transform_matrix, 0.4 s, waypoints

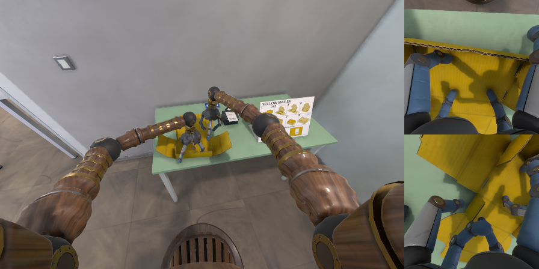R 827 -104 66, -18 9 -98, 18 98 6, 50, tips 0 -34 179, 139 0 161, 1 35 179, 26 0 113. L 687 31 20, 0 0 -100, -81 58 -1, 191, tips 0 140 159, 72 0 178, 1 -70 178, -69 2 177. Base. Camera 113 -5 817, 66 -4 -75, -6 -100 0
right matrix: -0.968 0.180 -0.176 0.827 0.167 0.982 0.088 -0.104 0.188 0.056 -0.981 0.066; gripper: 0.050; thumb: 0.000 -0.034 0.179; index: 0.139 0.000 0.161; middle: 0.001 0.035 0.179; ring: 0.026 0.000 0.113
left matrix: -0.584 -0.812 0.004 0.687 -0.812 0.584 -0.005 0.031 0.001 -0.006 -1.000 0.020; gripper: 0.191; thumb: 0.000 0.140 0.159; index: 0.072 0.000 0.178; middle: 0.001 -0.070 0.178; ring: -0.069 0.002 0.177
base: 0.000 0.000 0.000

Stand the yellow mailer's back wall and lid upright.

right matrix: -0.968 0.181 -0.174 0.828 0.168 0.982 0.087 -0.105 0.187 0.055 -0.981 0.064; gripper: 0.039; thumb: 0.000 -0.024 0.181; middle: 0.000 0.028 0.180; ring: 0.025 0.000 0.113
left matrix: -0.589 -0.808 -0.003 0.686 -0.808 0.589 0.008 0.032 -0.005 0.007 -1.000 0.006; gripper: 0.192; thumb: 0.000 0.139 0.160; index: 0.072 0.000 0.179; middle: 0.000 -0.072 0.179; ring: -0.072 0.000 0.179
